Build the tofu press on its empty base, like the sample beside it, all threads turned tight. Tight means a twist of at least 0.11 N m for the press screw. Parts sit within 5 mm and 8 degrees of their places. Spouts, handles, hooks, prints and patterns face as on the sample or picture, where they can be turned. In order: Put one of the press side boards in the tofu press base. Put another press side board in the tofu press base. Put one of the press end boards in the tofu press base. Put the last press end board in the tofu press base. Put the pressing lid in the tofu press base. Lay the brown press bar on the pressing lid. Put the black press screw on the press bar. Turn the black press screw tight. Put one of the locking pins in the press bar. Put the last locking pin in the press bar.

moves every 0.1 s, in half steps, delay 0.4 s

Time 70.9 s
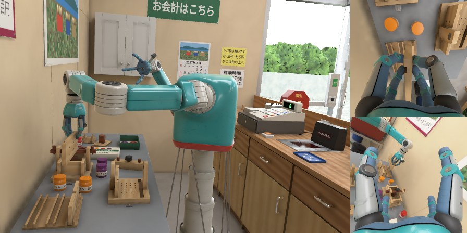C510 R453512635463507407408513537126t500427623i572500623m500572623r428500623e512560714 L409574524500600500563500577016t500514623i516500623m500484623r486500623e455528468

L504498496m502533476 B500502554
R499498497 Lm502533476 B500503562
Lm502533476 B500505565
L501496498m502533476 B500507564
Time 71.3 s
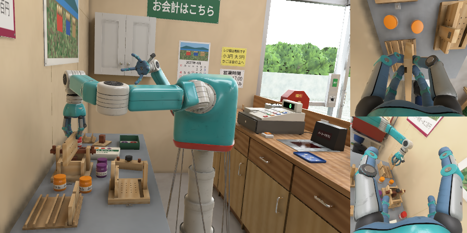C510 R451512633466507406407513535126t500427623i572500623m500572623r428500623e508560714 L410574521500600500561500579016t500514623i516500623m500484623r486500623e458528466

Lm502533475 B500509555
L500498500m502533475 B500511542
Lm502533476 B500513526
R501498503 L499498502m502533476
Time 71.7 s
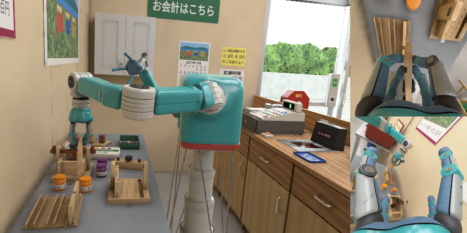C510 R443512617483507402402513518126t500427623i572500623m500572623r428500623e484560707 L423574500500600500546500589016t500514623i516500623m500484623r486500623e479528455

R504498504 L500496504m502533476
R507496504 Lt501477485i467499476m502533476r531499476
Lt501477485i467499476m502533476r531499476
Lt501477485i467499476m502533476r531499476
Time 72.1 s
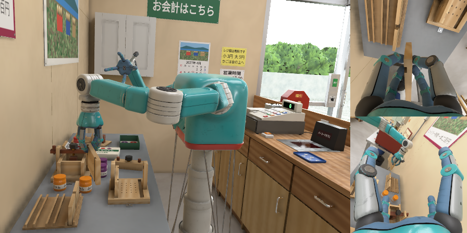C510 R438512605496507400401513504126t500427623i572500623m500572623r428500623e467560700 L434575486500600500534500594016t500514623i516500623m500484623r486500623e496528449

Lt501477485i467499476m502533476r531499476
Lt501477485i467499476m502533476r531499476
Lt501477485i467499476m503533476r531499476
Lt501477485i467499476m503533476r531499476
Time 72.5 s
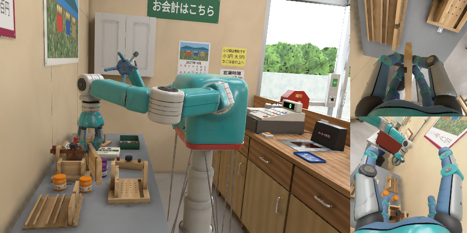C510 R439512605497507400401513504126t500427623i572500623m500572623r428500623e467560700 L434574487500600500534500594016t500514623i516500623m500484623r486500623e496528449

Lt501477485i467499476m503533476r531499476
L503498504t501477485i467499476m503533476r531499476 B500500500
L510500516500502500500t501477485i467499476m503533476r531499476
L518502531500504500500t501477485i467499476m503533476r531499476
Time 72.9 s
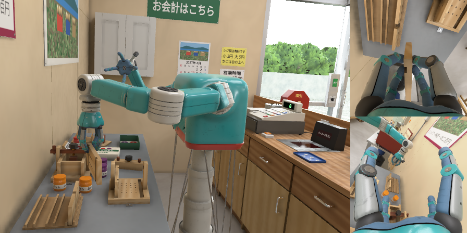C510 R439512605497507400401513504126t500427623i572500623m500572623r428500623e468560700 L434574487500600500534500594016t500514623i516500623m500484623r486500623e496528449

L527504549500506500500t501477485i467499476m503533476r531499476
L534508566500508500500t501477485i467499476m503533476r531499476
L540512581500510500500t501477485i467499476m503533476r531499476
L545512588500510500500t501477485i467499476m503533476r531499476
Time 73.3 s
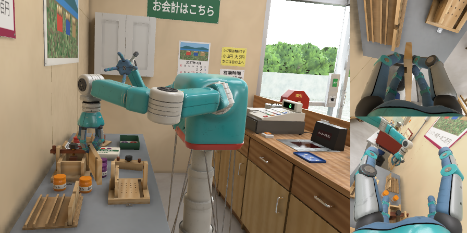C510 R439512605497507400401513504126t500427623i572500623m500572623r428500623e468560700 L435575488500600500534500594016t500514623i516500623m500484623r486500623e496529449

L548512591500510500500t501477485i467499476m503533476r531499476
L547512593500510500500t501477485i467499476m503533476r531499476
L547514593500512500500t501477485i467499476m503533476r531499476
L547514593500512500500t501477485i467499476m503533476r531499476
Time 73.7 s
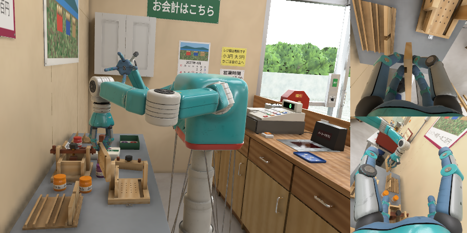C510 R439512605497507400401513504126t500427623i572500623m500572623r428500623e468560700 L441577501500600500540500592016t500514623i516500623m500484623r486500623e493531451

L546518591500510500500t501477485i467499476m503533476r531499476
L544524590501510498500t501477485i467499476m503533476r531499476
L544530590501510498500t501477485i467499476m503533476r531499476
L544536582500510500500t501477485i467499476m503533476r531499476
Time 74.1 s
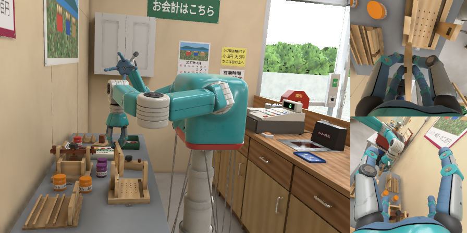C510 R439512605497507400401513504126t500427623i572500623m500572623r428500623e468560700 L451581522500600500547500588016t500514623i516500623m500484623r486500623e486534458

L537550568500508500500t501477485i467499476m503533476r531499476
L525562548500506500500t501477485i467499476m503533476r531499476
L514572525t501477485i467499476m503533476r531499476
L504572509t501477485i467499476m503533476r531499476
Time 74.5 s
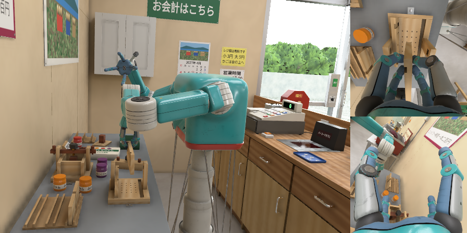C510 R439512605497507400401513504126t500427623i572500623m500572623r428500623e468560700 L461586541500600500554500584016t500514623i516500623m500484623r486500623e477540471

L502560501t501477485i467499476m503533476r531499476
L503540499t501477485i467499476m503533476r531499476
L503520499t501477485i467499476m503533476r531499476
Lt501477485i467499476m503533476r531499476
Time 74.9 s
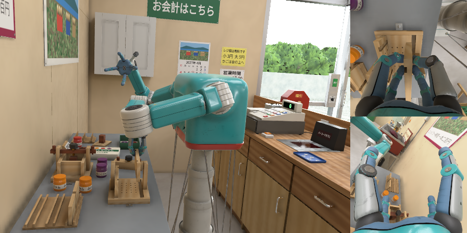C510 R439512605497507400401513504126t500427623i572500623m500572623r428500623e468560700 L466600553500600500558500582016t500514623i516500623m500484623r486500623e473549481

Lt501477485i467499476m504533476r531499476
L500496500t501477485i467499476m504533476r531499476
L502496501t501477485i467499476m504533476r531499476
L512500504499500502500t501477485i467499476m504533476r531499476
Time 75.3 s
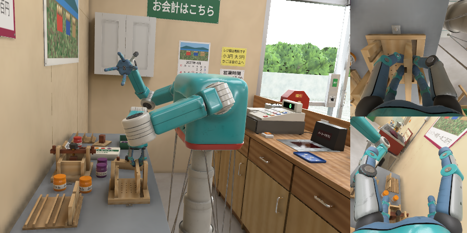C510 R439512605497507400401513504126t500427623i572500623m500572623r428500623e468560700 L467610553500600500558500582016t500514623i516500623m500484623r486500623e475554481

L521504506498500504500t501477485i467499476m504533476r531499476
L520510505t501477485i467499476m504533476r531499476
L514510503499500502500t501477485i467499476m504533476r531499476
L508506502t501477485i467499476m504533476r530499476
Lt501477485i467499476m504533476r530499476
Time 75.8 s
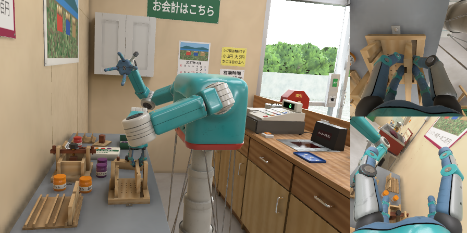C510 R439512605497507400401513504126t500427623i572500623m500572623r428500623e468560700 L467610553500600500558500582016t500514623i516500623m500484623r486500623e475554481

Lt501477485i467499476m504533476r530499476
Lt501477485i467499476m504533476r530499476
Lt501477485i467499476m504533476r530499476
L503498499t501477485i467499476m504533476r530499476
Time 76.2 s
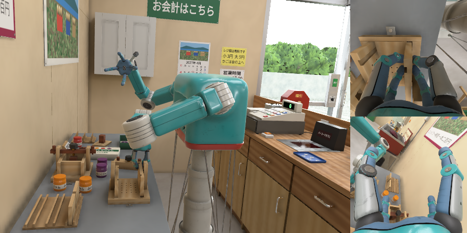C510 R439512605497507400401513504126t500427623i572500623m500572623r428500623e468560700 L470613554498600499558502582016t500514623i516500623m500484623r486500623e476556482

L503500499500498500500t501477485i467499476m504533476r530499476
L503502499t501477485i467499476m504533476r530499476
L503504499t501477485i467499476m504533476r530499476
L503504499t501477485i467499476m504533476r530499476
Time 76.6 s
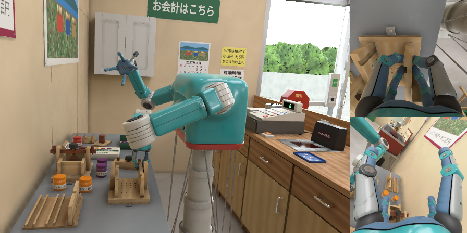C510 R439512605497507400401513504126t500427623i572500623m500572623r428500623e468560700 L470613554498600499558501582016t500514623i516500623m500484623r486500623e476556482

L502506501t501477485i467499476m504533476r530499476
L500508500t501477485i467499476m504533476r530499476
L502508501t501477485i466499475m504533476r530499477
L502508501t501477485i466499475m504533476r530499477
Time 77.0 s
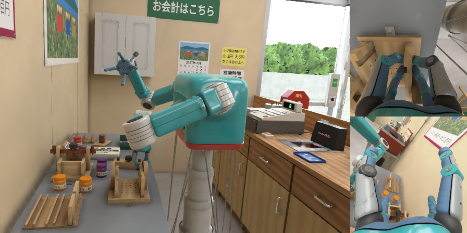C510 R439512605497507400401513504126t500427623i572500623m500572623r428500623e468560700 L471614554498600500557501582016t500514623i516500623m500484623r486500623e476557482

L502508501t501477485i467499476m504533476r530499477
Lt501477485i467499476m504533476r530499477
Lt501477485i467499476m504533476r530499477
Lt501477485i467499476m504533476r530499477
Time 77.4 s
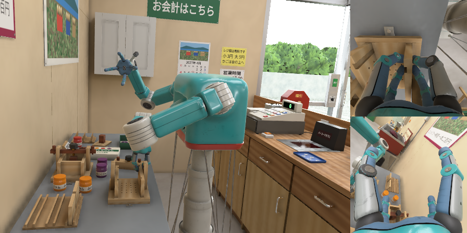C510 R439512605497507400401513504126t500427623i572500623m500572623r428500623e468560700 L471616554498600499557501582016t500514623i516500623m500484623r486500623e476558482

Lt501477485i467499476m504533476r530499477
Lt501483490i475499485m502525485r523499485
Lt500495498i492500497m501508497r507500497
Lt500501500i501500500m500499500r499500500
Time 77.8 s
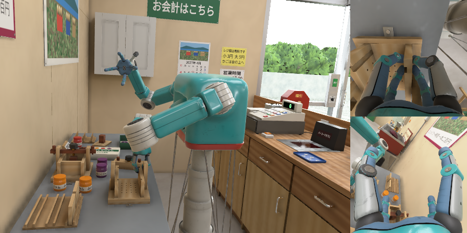C510 R439512605497507400401513504126t500427623i572500623m500572623r428500623e468560700 L471617554498600499557501582016t500514623i516500623m500484623r486500623e477559482

Lt500502500i502500500m500498500r498500500
L500496500t500503499i503500499m500497499r497500499
L500494500t500504499i504500499m500496499r496500499
L501486498t500510500i509500500m500491500r490500500
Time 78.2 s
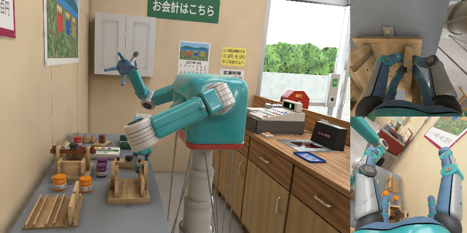C510 R439512605497507400401513504126t500427623i572500623m500572623r428500623e468560700 L471617554498600499557501582017t500514623i516500623m500484623r485500623e477559482

L503468499t500509500i508500500m500492500
L502448501t500505500i505500500m500496500r494500501
L500424500i501500500
L498410495502500501500
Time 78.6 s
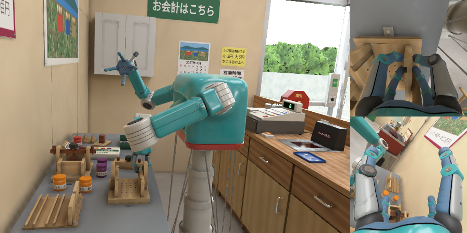C510 R439512605497507400401513504126t500427623i572500623m500572623r428500623e468560700 L470617554498600499557501582025t500518623i520500623m500480623r482500622e477558482

L488412478504500506500
L478428460506500514500
L464456439507500521500
L454482423507500526500
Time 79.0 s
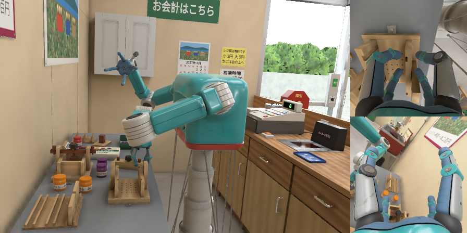C510 R439512605497507400401513504126t500427623i572500623m500572623r428500623e468560700 L470607554498600499557501582039t500526623i527500623m500474623r474500623e474553482

L448500413504498527500
L445508409499498524500
L443510409495498520500
L441508408495498515500
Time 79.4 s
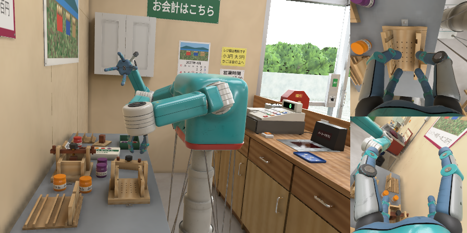C510 R439512605497507400401513504126t500427623i572500623m500572623r428500623e468560700 L465592546488599504557504582039t500526623i526500623m500474623r474500623e477543472

L442508410494498508500
L440510409491498500500
L441516412493498492500
L441522412495498484500
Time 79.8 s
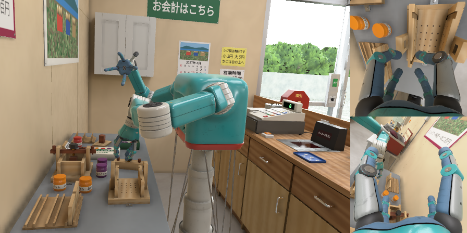C510 R439512605497507400401513504126t500427623i572500623m500572623r428500623e468560700 L453593526471596503554513583039t500526623i526500623m500474623r474500623e490540455

L441526412497498479500
L443526413499498475500
L447524419502500474500
L453520429504500475500
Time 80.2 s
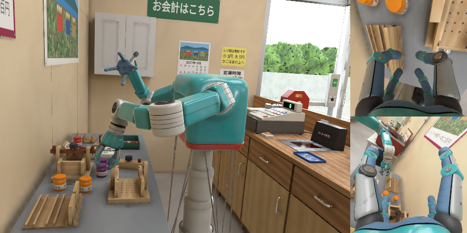C510 R439512605497507400401513504126t500427623i572500623m500572623r428500623e468560700 L440596506471596498553518583039t500526623i526500623m500474623r474500623e498537449

L465514444504500479500
L475510461503500486500
L488504480501500494500
hold
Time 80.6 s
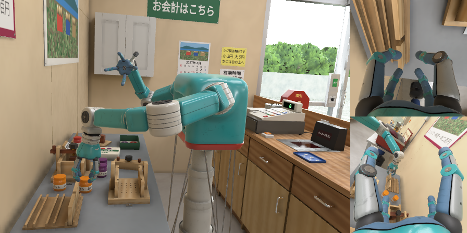C510 R439512605497507400401513504126t500427623i572500623m500572623r428500623e468560700 L427602487488599498555508583039t500526623i526500623m500474623r474500623e495538451

hold
L502498501
L500516500
L501536498
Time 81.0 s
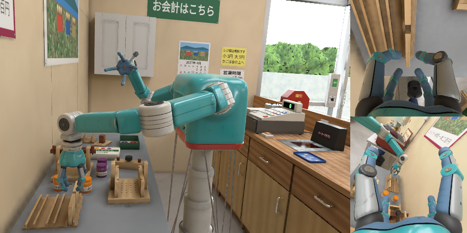C510 R439512605497507400401513504126t500427623i572500623m500572623r428500623e468560700 L422605479500600501555499583039t500526623i526500623m500474623r474500623e490540456

L501548498
L500548500
L502544501
L502532501
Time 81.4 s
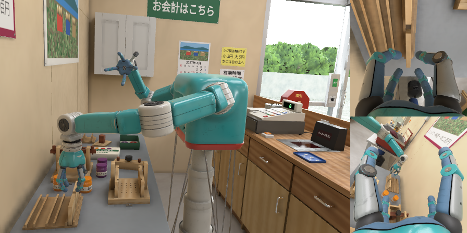C510 R439512605497507400401513504126t500427623i572500623m500572623r428500623e468560700 L422607478500600500555500584039t500526623i526500623m500474623r474500623e490540456

L501516498
L501502498
hold
hold
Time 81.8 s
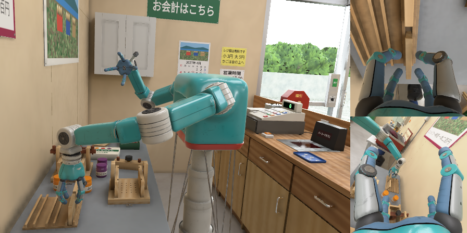C510 R439512605497507400401513504126t500427623i572500623m500572623r428500623e468560700 L422617478500600500555500584039t500526623i526500623m500474623r474500623e489546458

L502498501t500496500i496500500m500504500r504500500
L501500503i495500500m500505500r505500500
Lt500496500i495500500r505500500
Lt500496500i495500500m500505500r505500500
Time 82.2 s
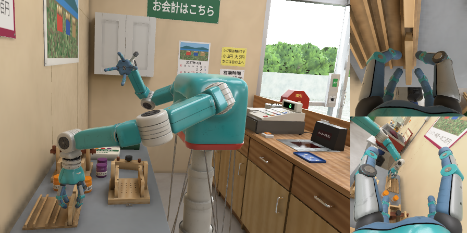C510 R439512605497507400401513504126t500427623i572500623m500572623r428500623e468560700 L422620478500600500555500584039t500526623i526500623m500474623r474500623e489547458

Lt500496500i495500500m500505500r505500500
Lt500496500i495500500m500505500r506500500
Lt500496500i495500500m500505500r506500500
Lt500496500i495500500m500505500r506500500
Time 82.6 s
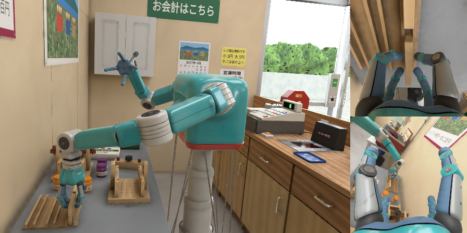C510 R439512605497507400401513504126t500427623i572500623m500572623r428500623e468560700 L422620478500600500555500584031t500522623i522500623m500478623r477500623e489547459

L503494499t500496500i495500500m500503500r502500499
L503488499t500496498i492500496m500508496r508500496
L500472500t500487492i480500487m500521487r521500487
L500452500t500480486i470500477m500530478r531500477
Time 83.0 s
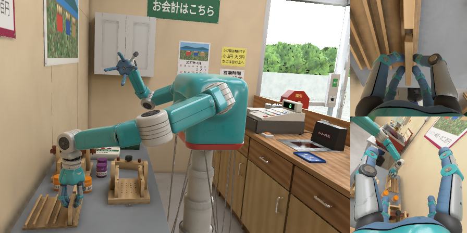C510 R439512605497507400401513504126t500427623i572500623m500572623r428500623e468560700 L422620478500600500555500584022t500518623i517500623m500483623r483500624e489547459

L501430498t500478485i470500476m500530477r532500475
L504416502498498499500t500480487i470500478m500530478r532500477
L510408507498492499500r532500476
L515412514500486500500
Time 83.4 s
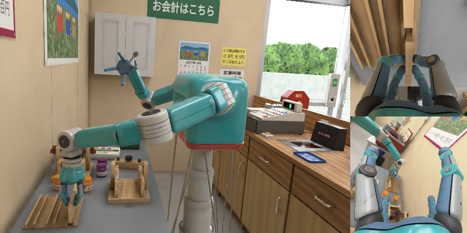C510 R439512605497507400401513504126t500427623i572500623m500572623r428500623e468560700 L422618478500600500555500584016t500515622i514500623m500486622r485500623e489546458

L522438518500480500500
L527468522500474500500
L530486529500468500500
L535490533500464500500
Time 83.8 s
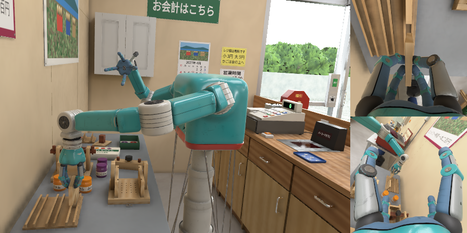C510 R439512605497507400401513504126t500427623i572500623m500572623r428500623e468560700 L422601479500600499553501585014t500514621i513500622m500486622r486500622e490537455

L537492534500464500500
L537494532500464500500
L537494532500464500500
L537492532502462501500
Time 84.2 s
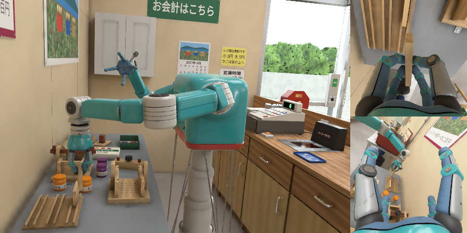C510 R439512605497507400401513504126t500427623i572500623m500572623r428500623e468560700 L427593484500600499536501593014t500514621i513500622m500486622r486500622e492533452

L537492534502462501500
L537492534501462498500
L537492534501464498500
L537492534500464500500
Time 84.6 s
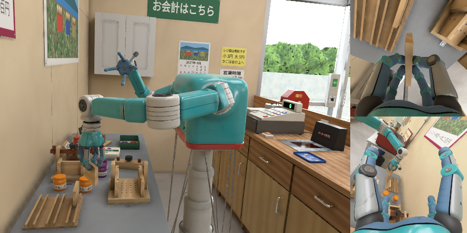C510 R439512605497507400401513504126t500427623i572500623m500572623r428500623e468560700 L435592491500600499510501600014t500514621i513500622m500486622r486500622e495533450

L537492532500462500500
L537492534500462500500
L537492534500464500500
L537492534500464500500
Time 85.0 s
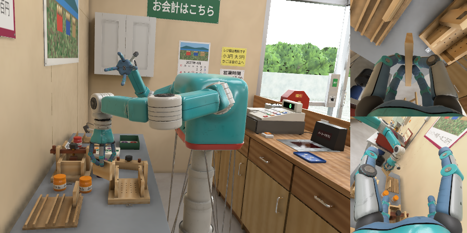C510 R439512605497507400401513504126t500427623i572500623m500572623r428500623e468560700 L443591498500600500482500598014t500514621i513500622m500486622r486500622e496533450

L537492534500462500500
L537492534500462500500
L536492531500464500500
L536496531500464500500
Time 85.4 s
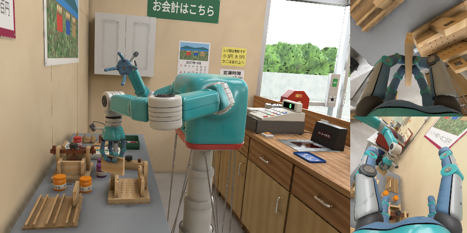C510 R439512605497507400401513504126t500427623i572500623m500572623r428500623e468560700 L450589506500600500455500590014t500514621i513500622m500486622r486500622e496533450

L532510530500468500500
L528530525500474500500
L519560516500482500500
L511578510500490500500
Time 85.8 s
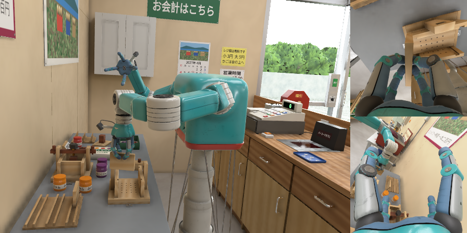C510 R439512605497507400401513504126t500427623i572500623m500572623r428500623e468560700 L458588513500600500432500574014t500514621i513500622m500486622r486500622e495534451

L504550504
L504508502500498500500
L502476501
L503464499
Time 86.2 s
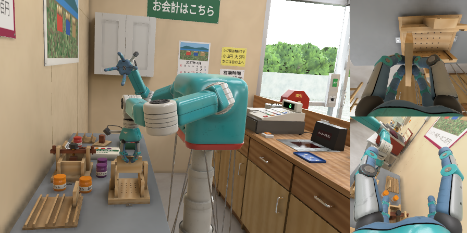C510 R439512605497507400401513504126t500427623i572500623m500572623r428500623e468560700 L464596518500600500419500559014t500514621i513500622m500486622r486500622e493539452

L501472498
hold
hold
L502498501
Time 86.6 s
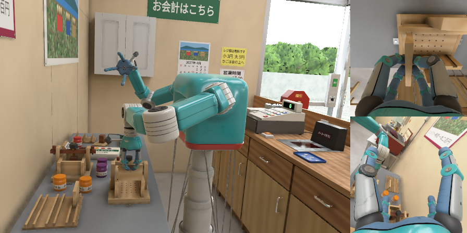C510 R439512605497507400401513504126t500427623i572500623m500572623r428500623e468560700 L464600519500600500418500557014t500514621i513500622m500486622r486500622e493542453

hold
Lm499530478r531499477
L502500501m499530478
L499510502499500497500m499530478
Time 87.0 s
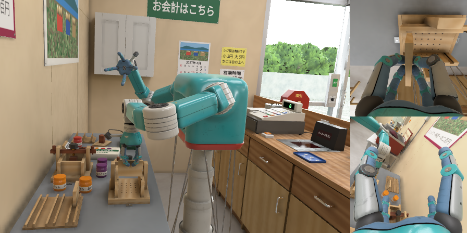C510 R439512605497507400401513504126t500427623i572500623m500572623r428500623e468560700 L464597519500600500418500557014t500514621i513500622m500486622r486500622e493540453

L497518501497498496500m499530478
L499514502m499530478
L502510501m499530478
L502512501m499530478r531499477
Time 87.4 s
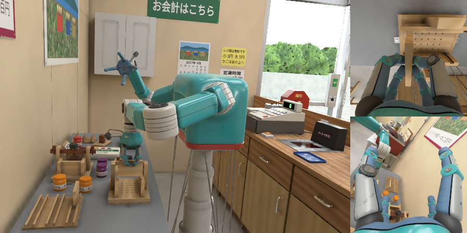C510 R439512605497507400401513504126t500427623i572500623m500572623r428500623e468560700 L464597519500600500418500557014t500514621i513500622m500486622r486500622e493541453

L502514501m499530478r531499477
Li470499477m499530477r532499476
Li470499477m498530477r531499477
Li470499477m498530477r531499477
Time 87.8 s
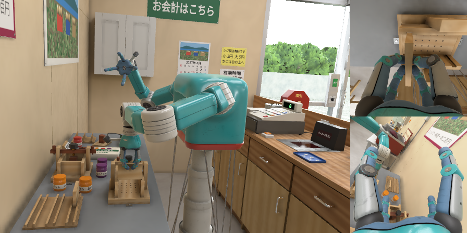C510 R439512605497507400401513504126t500427623i572500623m500572623r428500623e468560700 L464601519502600499418502557014t500514621i513500622m500486622r486500622e492543454

Li470499477m498530477r531499477
L500502500i470499477m498530477r531499477
L500518500i470499477m498530477r531499477
L503536499i470499477m498530477r531499477
L503546499i470499477m498530477r531499477
